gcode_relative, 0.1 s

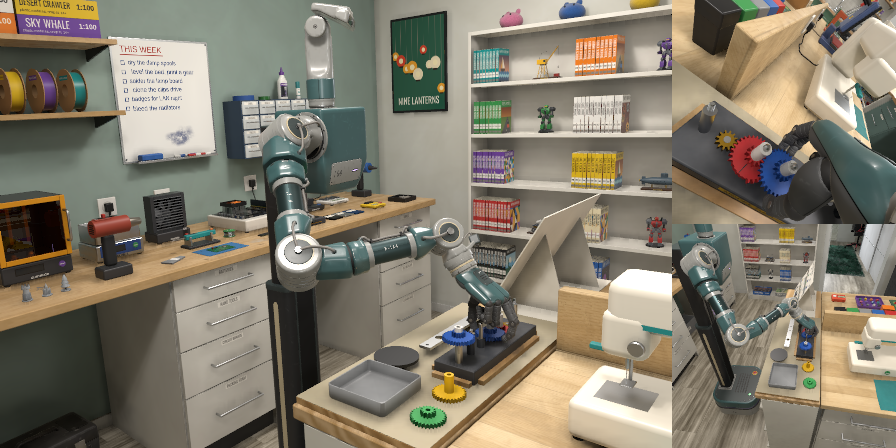R 554 -97 66, -1 0 -100, 100 -9 -1, 60, tips 15 9 125, 24 83 125, 6 84 125, -10 40 66, -22 39 59. Base. Camera 990 -1192 550, -59 78 -20, 80 60 -5

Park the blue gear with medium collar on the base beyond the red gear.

G91 G1 X0.0 Y0.0 Z0.0 A0.0 B0.0 C0.0 S43.9
M100 (thumb) 0.0 6.9 -0.5
M100 (index) -0.4 -3.8 0.0
M100 (middle) 0.0 -3.7 -0.4
M100 (ring) 0.1 0.0 -2.1
M100 (little) 0.2 0.0 -2.0
